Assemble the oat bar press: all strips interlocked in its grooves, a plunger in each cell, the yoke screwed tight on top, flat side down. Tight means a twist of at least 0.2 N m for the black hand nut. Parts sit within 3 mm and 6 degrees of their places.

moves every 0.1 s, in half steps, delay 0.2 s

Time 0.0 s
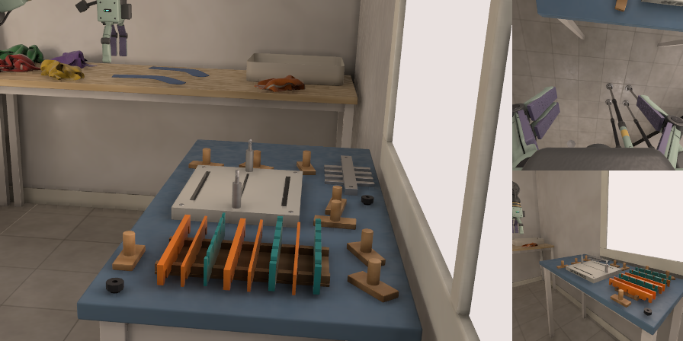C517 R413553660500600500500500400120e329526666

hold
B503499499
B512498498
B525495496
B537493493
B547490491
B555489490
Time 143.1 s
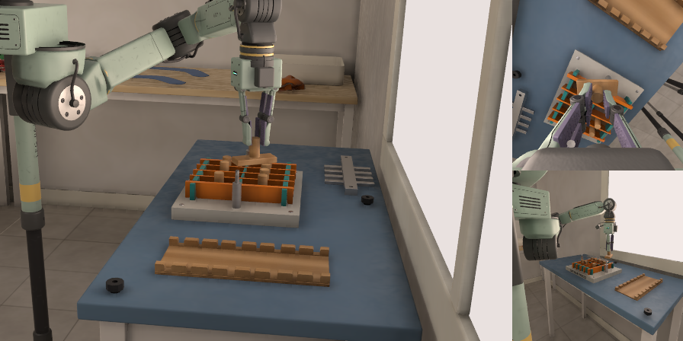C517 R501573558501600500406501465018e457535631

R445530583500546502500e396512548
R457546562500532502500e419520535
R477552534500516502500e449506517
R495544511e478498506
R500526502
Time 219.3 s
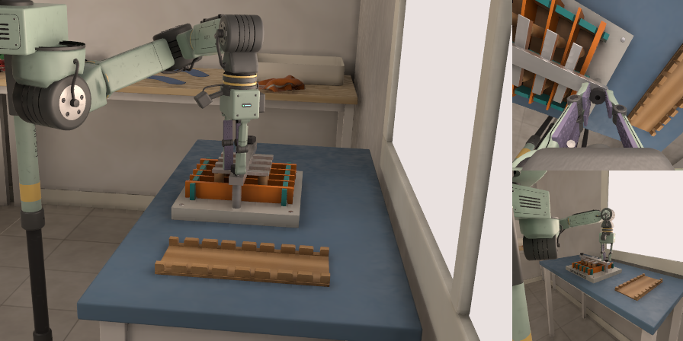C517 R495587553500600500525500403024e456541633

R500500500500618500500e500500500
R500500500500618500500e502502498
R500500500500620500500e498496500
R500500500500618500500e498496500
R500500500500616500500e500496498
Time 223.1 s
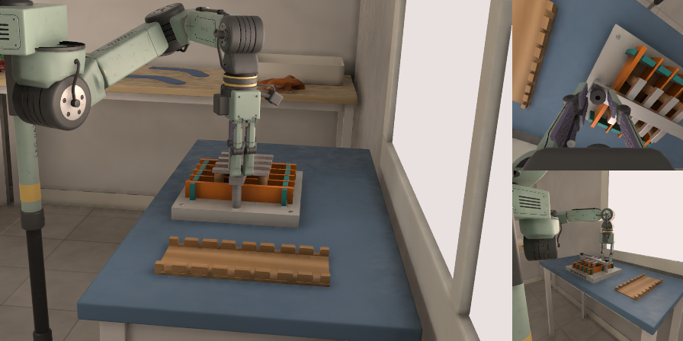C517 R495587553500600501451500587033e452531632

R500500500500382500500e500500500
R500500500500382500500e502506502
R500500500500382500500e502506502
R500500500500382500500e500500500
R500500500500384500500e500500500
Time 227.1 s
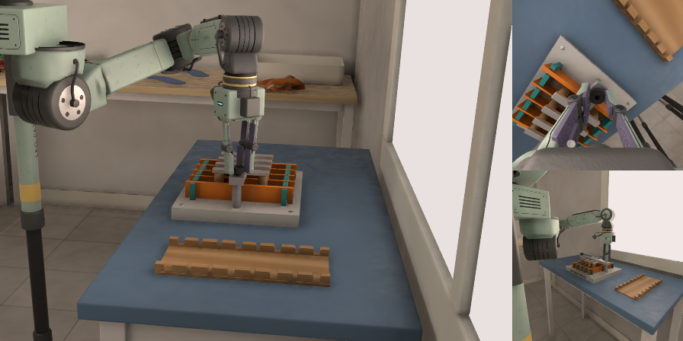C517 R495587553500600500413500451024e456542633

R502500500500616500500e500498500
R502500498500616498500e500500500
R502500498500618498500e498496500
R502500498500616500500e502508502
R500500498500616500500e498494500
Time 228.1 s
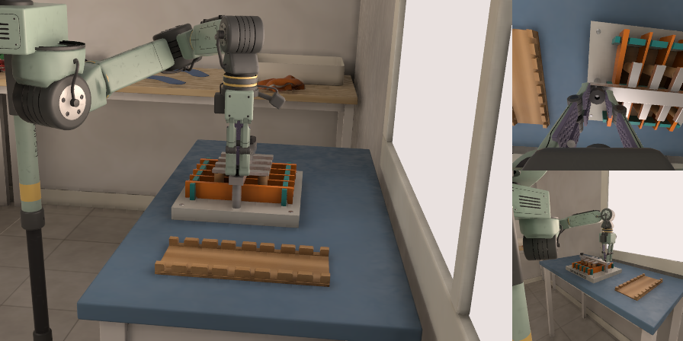C517 R495587553500600500510500600024e456542633

R500500498500600500500e514534497
R500500498500556500500
hold
hold
R498500500500500500510
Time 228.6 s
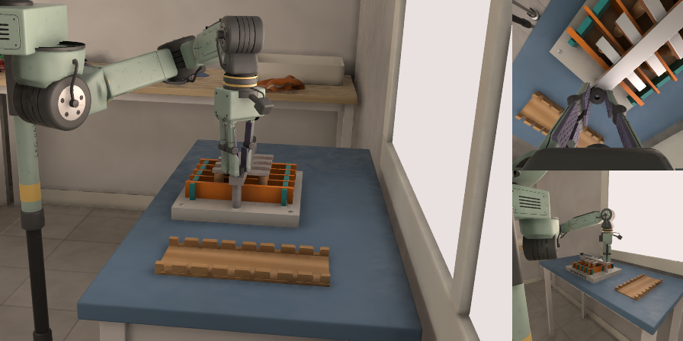C517 R495587553500600500578500562024e459548633

hold
hold
R500500500
R500500500500496500500
R500500500500460500500
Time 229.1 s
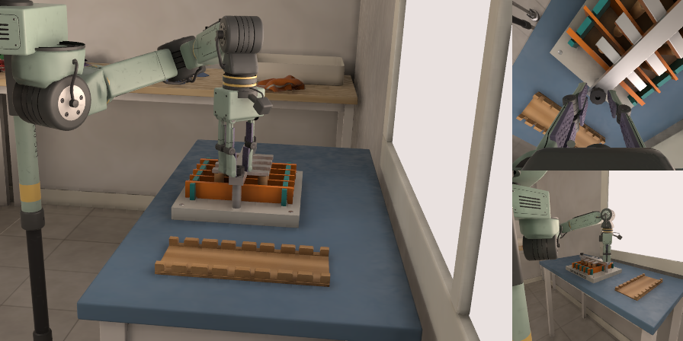C517 R495587553500600500578500562034e459548633

R500500500500416500500e488470503
R500500500500390500500
R500500500500386500500e484456501
R500500500500384500500
R500498500500384500500e480452500
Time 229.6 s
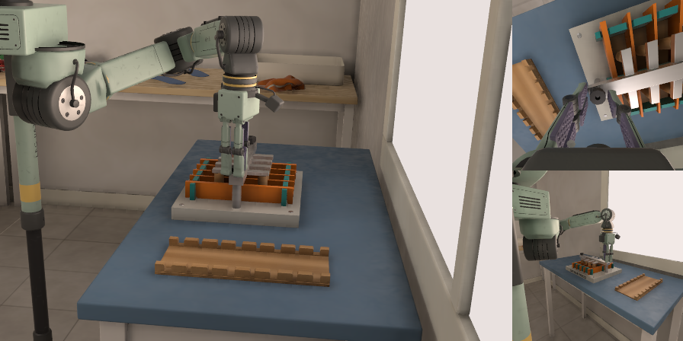C517 R495587553500600500526500597034e457544633

R500500500500386500500
R500500500500382500500e478450496
R500500500500386498500e488476499
R500498502500382498500
R502500500498384500500e502506502
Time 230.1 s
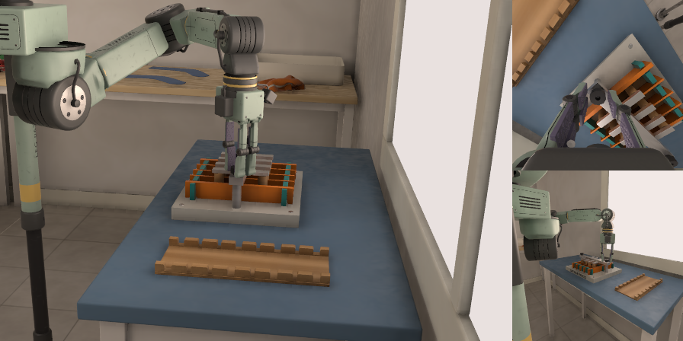C517 R495587553500600501420500560034e452530632

R500500500498384500500
R500500500500386500500e504506500
R500500500500386500500e504506500
R500500498498384500500e502506500
R500500500500384500500e498496500
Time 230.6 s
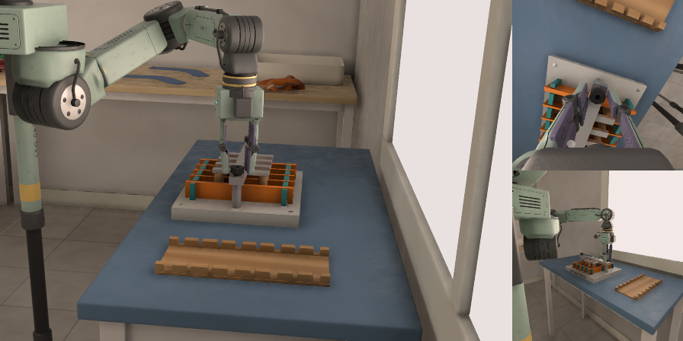C517 R495587553500600500405500468034e452530633

R500500500500386500500e500498500
R500500500500386500478e504508502
R500500500500420500500e506516503
hold
R500500500500494500500
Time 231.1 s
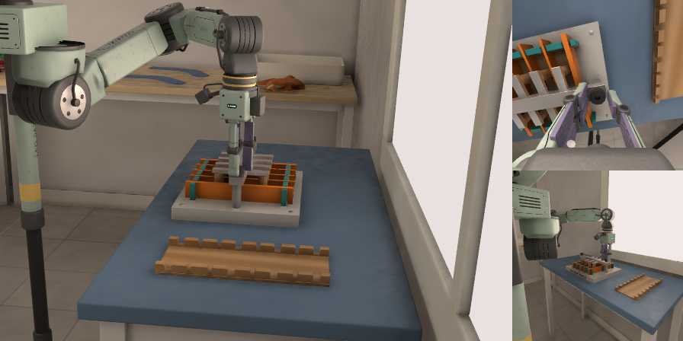C517 R495587553501600500480500402031e452530633

hold
hold
hold
hold
R500500500500504500500
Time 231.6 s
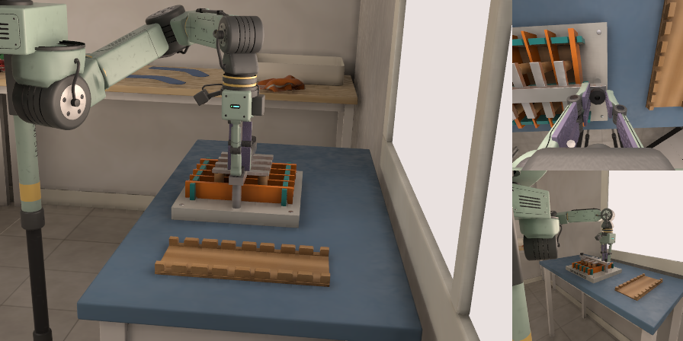C517 R495587553501600500486500401025e453532633

R500500500500536500500
R500500500500578500500
R500500500500602500500e516542503
R500500500500608500500
R500500500500608500500e512534501
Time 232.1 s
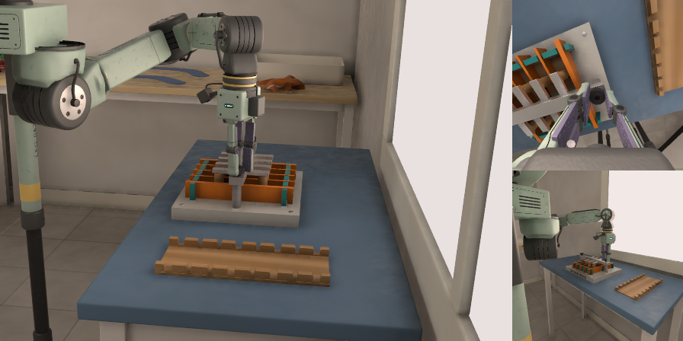C517 R495587553501600500450500413024e454536633

R500500500500606500500e502506500
R500500500500606500500e502502498
R500500500500608500500e500496498
R502500500502608500500e502500500
R502500500502610500500e502500500
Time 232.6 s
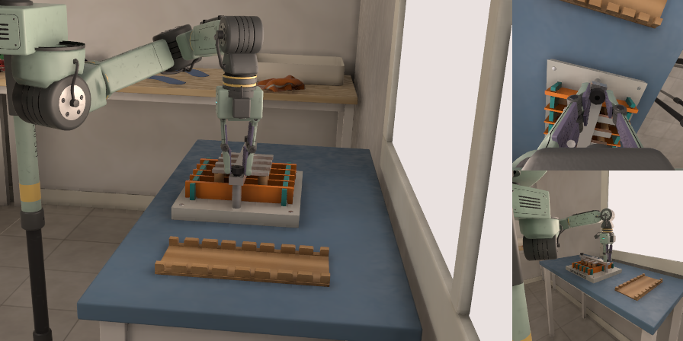C517 R495587553500600500400500495024e456542634

R502500500500610500500e498496500
R502500500500606500500e500504502
R502500500500586500500e498498502
R502500500500562500500e494484501
R500500500500548500500
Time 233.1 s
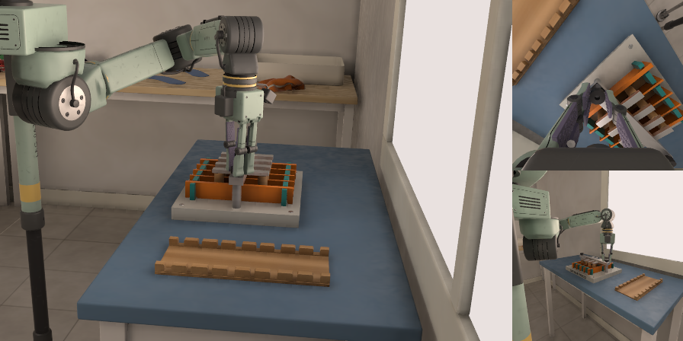C517 R495587553500600500441500581024e456542633

R500500500500546500500
R500500498500546500500e508518499
R500500498500544500500e500502502
R498500498500532500500e496490500
hold
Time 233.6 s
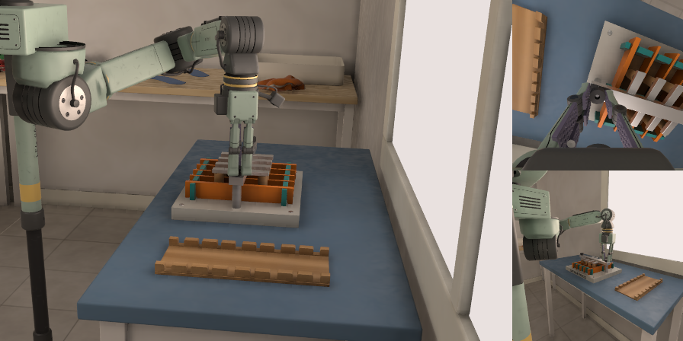C517 R495587553500600500481500598024e457543633

R498500500
hold
R498500500500502500514
hold
hold
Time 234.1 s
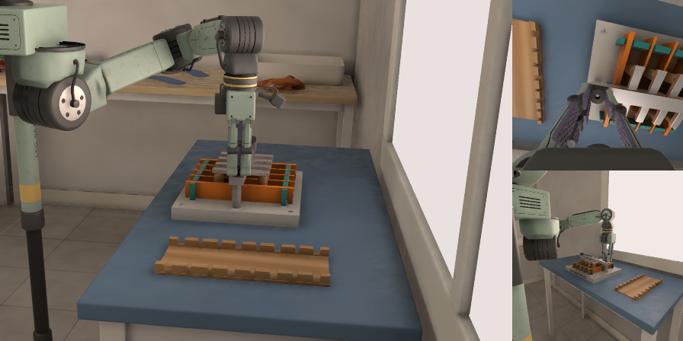C517 R495587553501600500491500600024e456542633

hold
R500498500
R500478498
R500450498500500500522e499474494
R499424492e501458488
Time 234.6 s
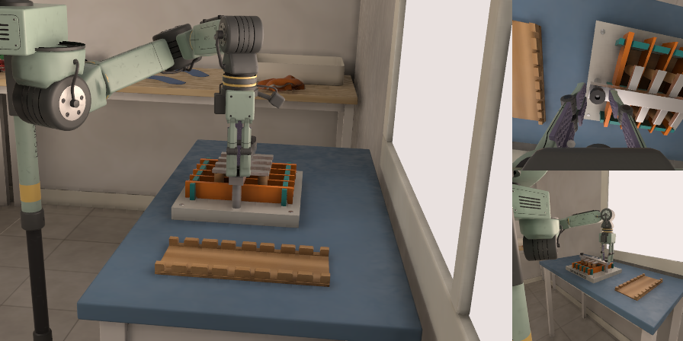C517 R495587553500600500491500600038e456542633

R499404484e506444475
R499404468e515442465
R498420454e524448456
R497446450500498502500e526460457
R496478458e521478468
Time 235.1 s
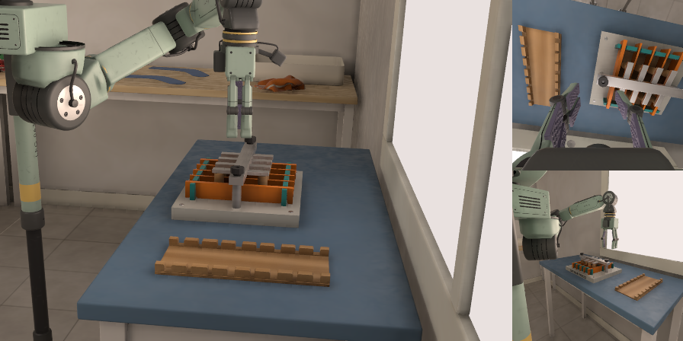C517 R495563547501600500491500600060e459528626

R498496474e512490483
hold
hold
hold
hold
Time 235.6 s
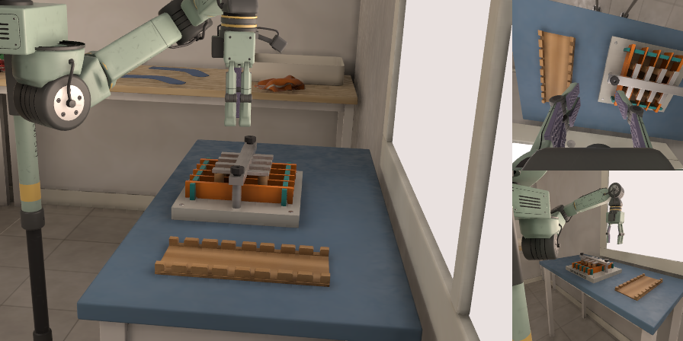C517 R494560541500600500490500600060e462524621

hold
hold
hold
hold
hold
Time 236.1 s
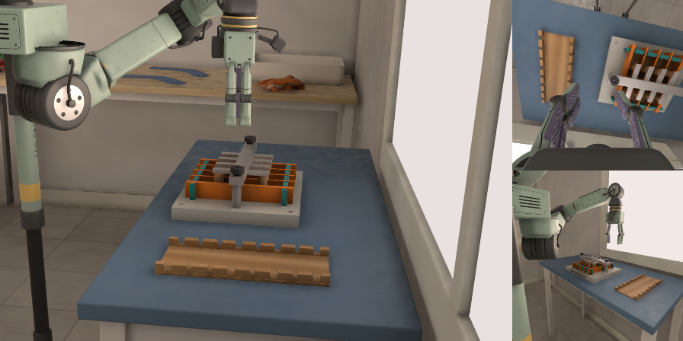C517 R494560541500600500490500600060e462524621

hold
hold
hold
hold
hold
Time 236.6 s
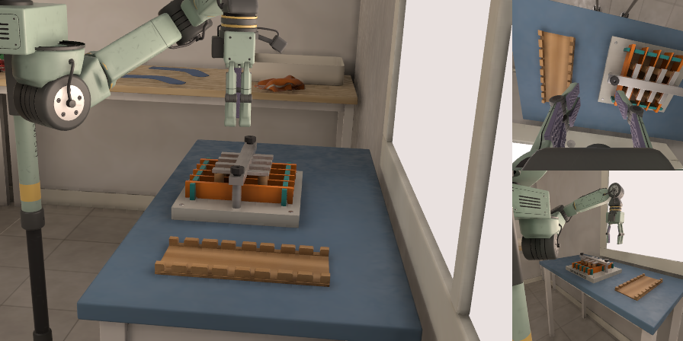C517 R494560541500600500490500600060e462524621

done
